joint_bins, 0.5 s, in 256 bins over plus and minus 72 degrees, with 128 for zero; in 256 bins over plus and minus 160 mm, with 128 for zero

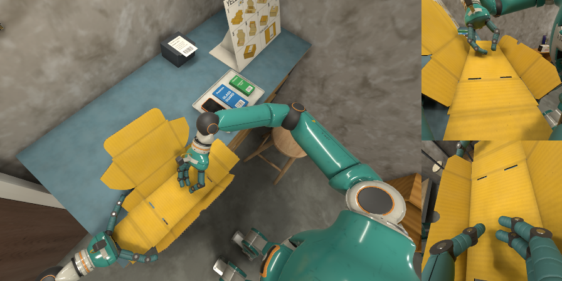R joints 82 52 -51 96 109 -73 67, 476 -27 876, -22 63 -75, 92 -11 -36, 17, tips 0 -19 145, 12 18 146, -12 13 144. L joints 62 55 -33 73 136 -85 0, 508 154 875, -25 -93 -29, -97 26 -1, 126, tips 0 102 126, 12 -103 128, -12 -102 129. Torso joints 408. Base. Camera 385 80 1552, 19 -39 -90, -78 -62 11

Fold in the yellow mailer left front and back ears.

128 128 128 128 128 128 128 45 128 128 128 128 128 128 128 132 130 120 132 131 143 128 144 136 255 128 121 133 128 128 128 128 141 137 128 128 128 128
